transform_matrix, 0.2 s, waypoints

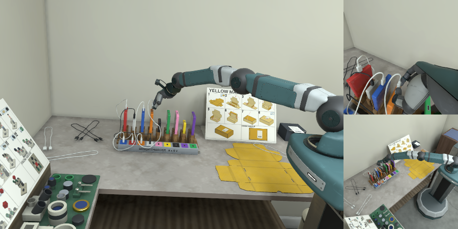R 581 -646 185, 46 9 -88, 4 -100 -9, 2, tips 19 33 107, 19 56 109, 6 45 62. Base. Camera 616 741 707, -9 -93 -37, -99 6 10
matrix: 0.888 0.037 0.458 0.581 -0.007 -0.996 0.094 -0.646 0.459 -0.087 -0.884 0.185; gripper: 0.002; thumb: 0.019 0.033 0.107; index: 0.019 0.056 0.109; middle: 0.006 0.045 0.062
base: 0.000 0.000 0.000

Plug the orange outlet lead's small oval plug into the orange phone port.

matrix: 0.890 0.034 0.455 0.582 -0.014 -0.995 0.100 -0.646 0.456 -0.095 -0.885 0.185; gripper: 0.000; thumb: 0.020 0.048 0.098; index: 0.022 0.042 0.100; middle: 0.006 0.046 0.062
